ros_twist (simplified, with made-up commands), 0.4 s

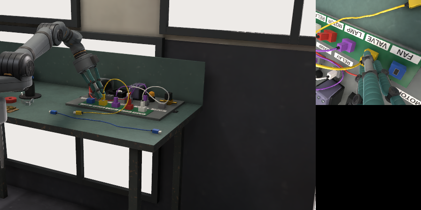R 678 -134 61, -1 -51 -86, -87 42 -24, 21. Base. Camera -859 -1101 555, 88 38 -29, 41 -91 3

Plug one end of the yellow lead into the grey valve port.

twist: {linear: {x: 0.000, y: -0.002, z: 0.005}, angular: {x: 0.00, y: 0.00, z: 0.02}}
gripper: {position: 0.032}
cmd_vel: {linear: {x: 0.000, y: 0.000}, angular: {z: 0.000}}
